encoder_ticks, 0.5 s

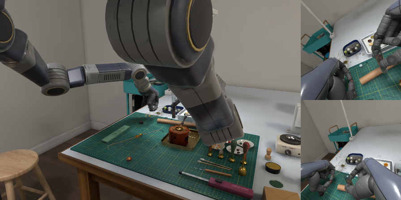R joints 8 51 -32 45 68 -49 7, 682 9 110, -10 73 -67, 99 14 0, 3, tips 15 35 124, 16 61 125, 7 45 63, -10 44 56, -22 42 51. L joints 18 59 -67 58 28 -60 52, 677 105 60, 2 -11 -99, -99 -16 0, 0, tips 18 -36 106, 19 -54 108, 6 -45 65, -10 -42 57, -22 -41 52. Torso joints 535. Camera -166 -333 401, 84 46 -29, 48 -88 0
2134,2632,1686,2556,2820,1488,2125,3,15,35,124,16,61,125,7,45,63,-10,44,56,-22,42,51,2249,2715,1282,2708,2371,1365,2637,0,18,-36,106,19,-54,108,6,-45,65,-10,-42,57,-22,-41,52,535

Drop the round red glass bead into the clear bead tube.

2134,2633,1686,2557,2820,1488,2126,0,16,45,121,17,51,122,7,45,63,-10,43,56,-21,41,51,2287,2722,1360,2792,2508,1400,2632,0,18,-40,104,20,-52,106,6,-45,65,-11,-42,57,-22,-41,52,535
